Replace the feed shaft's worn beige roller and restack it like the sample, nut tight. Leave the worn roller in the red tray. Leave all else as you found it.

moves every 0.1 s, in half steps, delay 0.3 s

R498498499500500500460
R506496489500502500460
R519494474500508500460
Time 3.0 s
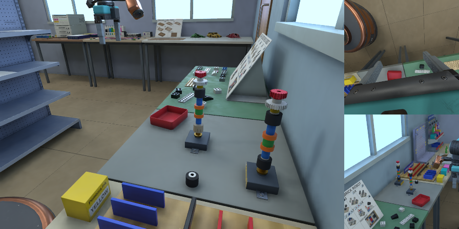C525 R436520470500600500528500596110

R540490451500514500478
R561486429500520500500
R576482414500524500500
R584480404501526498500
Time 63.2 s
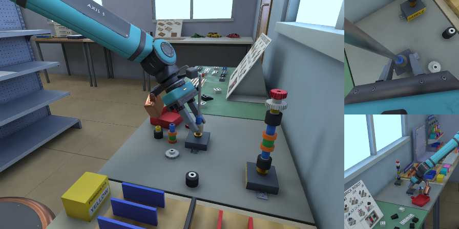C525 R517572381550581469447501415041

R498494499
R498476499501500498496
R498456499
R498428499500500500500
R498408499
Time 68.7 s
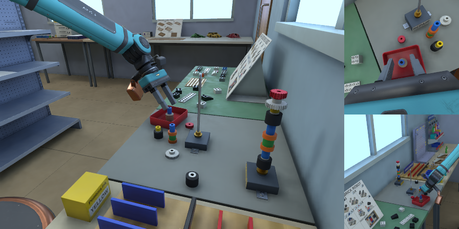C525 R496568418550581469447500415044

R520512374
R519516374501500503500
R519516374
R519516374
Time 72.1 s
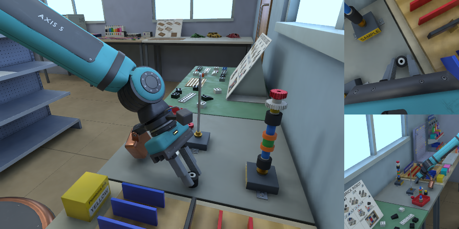C525 R509582337548582470447500415028

R505382537
R508376548
R510380560
R513386568
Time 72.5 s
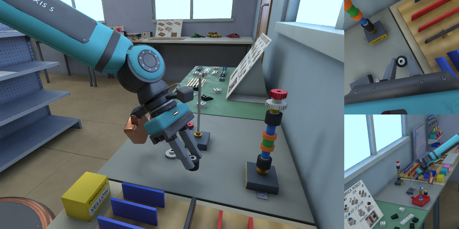C525 R510569340548582470447500415028

R513394580
R516402588
R516408595
R518414601
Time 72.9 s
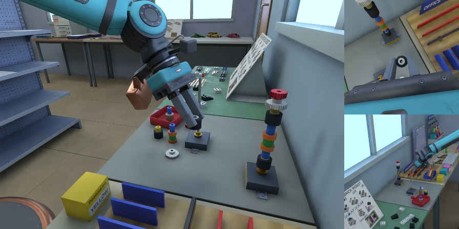C525 R512549350548582469447500415028

R518416601
R517424598
R513450577
R509482555
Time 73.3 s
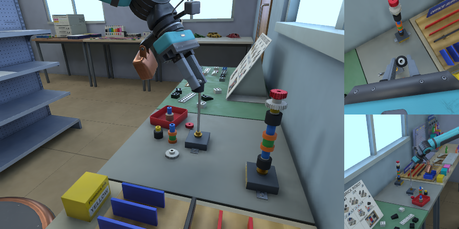C525 R514535364548582469447500415028

R504502527
R501502512
hold
hold
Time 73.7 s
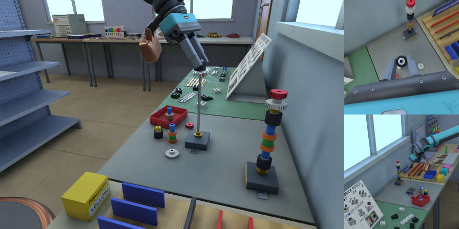C525 R517526380548582469447500415028

hold
R499498497
R500498496
hold
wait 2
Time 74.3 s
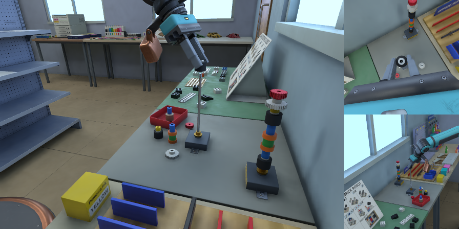C525 R517526381548582470447500415028

R498502499
R498506499
R498510499
R498512499
R496516498
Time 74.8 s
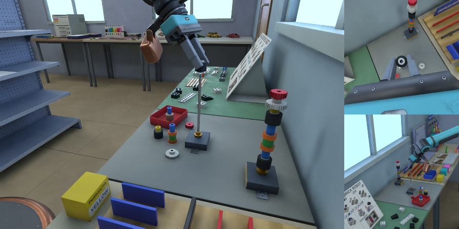C525 R518527380548582470447500415028

R496526498
R498548499
R498568499
R498584499
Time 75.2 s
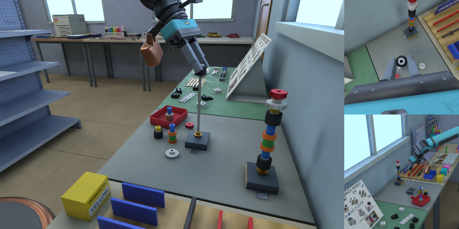C525 R518530380548582469447500415028

R496590498501500498500
R496590498
R496592498
R498592499
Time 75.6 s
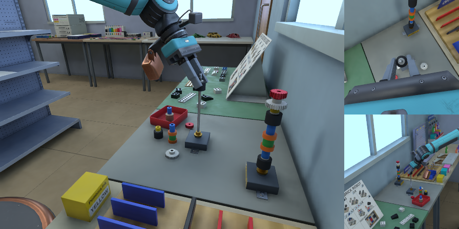C525 R518542381548582469447500415028

R498592499
R498584499
R496574498
R496554498
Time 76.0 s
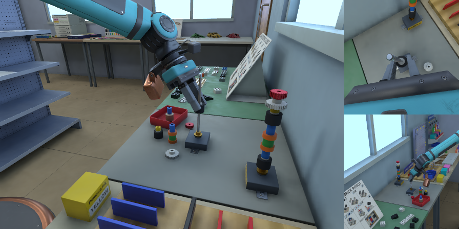C525 R518558380549582470447501415028

R496536498
R498516499
hold
hold
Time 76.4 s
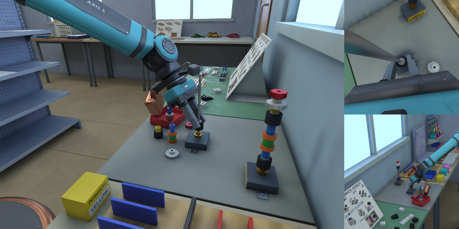C525 R518570380549582470447501415028

R498500499502500501510
hold
R498498499
hold
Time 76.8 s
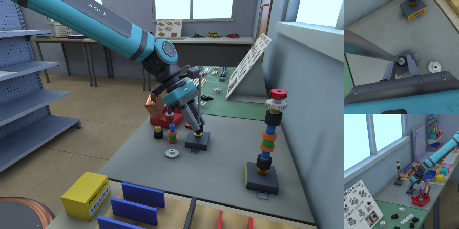C525 R518572380549582470447501415029

R496494500
R485488508
R471482516
R452472533
R439468549
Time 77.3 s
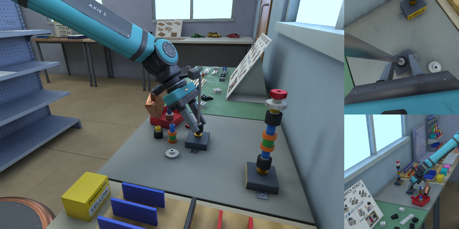C525 R518572380549582471447501415038

R439474571498500499500
R444486590497500496500
R454496602
R456500606497500496500
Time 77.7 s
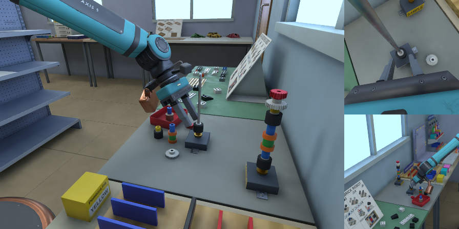C525 R511569385549582470447501415038

R457500604
R457500600498500499500
R463498585498500499500
R473498563
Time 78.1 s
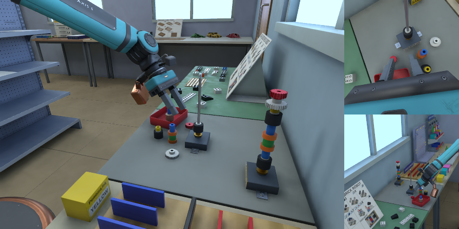C525 R503567401550581469447501415038

R483498536
hold
R496496503
hold
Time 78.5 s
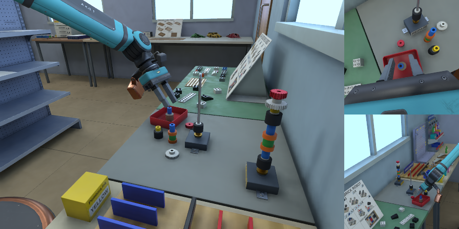C525 R496568417551580468447500415038

hold
hold
R498516499
R498534499
R498546499
